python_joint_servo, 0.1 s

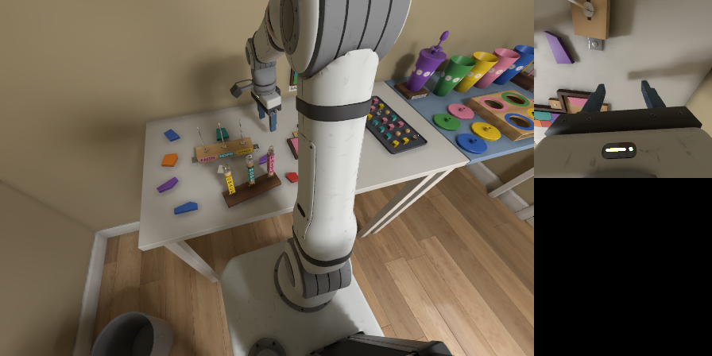R joints 4 15 109 -5 55 -103, 531 -47 53, 1 -7 -100, 98 20 0, 65. Torso joints 307. Camera -8 128 527, 54 -18 -82, -31 -95 0
arm.servo_j([0.067, 0.266, 1.901, -0.085, 0.960, -1.789])
arm.gripper.move(0.065)
torso.move(0.307)

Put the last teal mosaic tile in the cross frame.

arm.servo_j([-0.027, 0.327, 1.812, -0.053, 0.996, -1.671])
